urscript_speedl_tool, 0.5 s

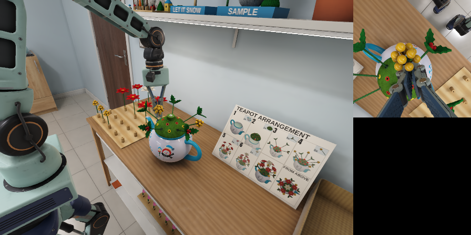R -63 356 599, 6 99 -9, -98 4 -19, 2. Base. Camera 666, 2 53 84, 100 -4 0

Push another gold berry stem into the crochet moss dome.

speedl(in_tool([0.076, -0.053, 0.100, -0.10, -0.16, 0.44]), a=5)
rq_move(255)
set_base([0.000, 0.000, 0.000])
